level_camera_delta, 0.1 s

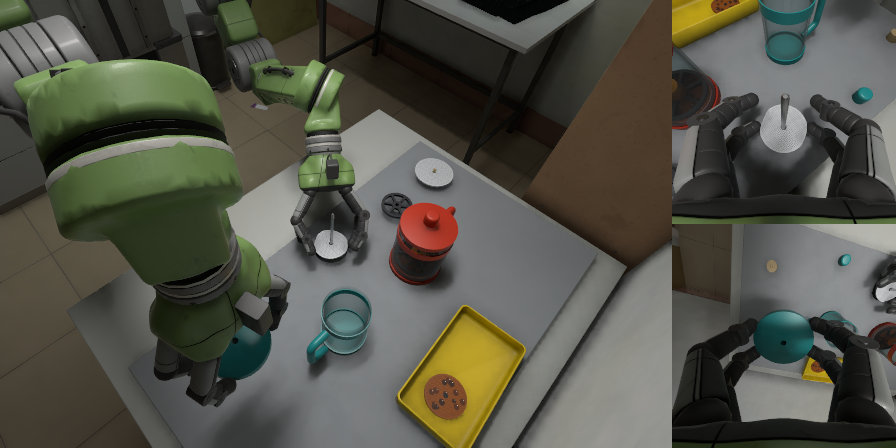R -87 386 132, 0 100 0, 49 0 87, 54, tips 19 -35 146, 18 35 147, -18 35 146, -18 -36 146. L 13 550 356, 11 66 -74, -99 0 -14, 57, tips 18 36 147, 18 -36 146, -18 -36 147, -18 36 146. Base. Camera 600, 3 81 59, 100 -4 0

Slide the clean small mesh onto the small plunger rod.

R500500500500500500485t500508499i498488498m498489498r498513498 L500505501500500500499t500500500i500500500m500501500r500498501 B500500500
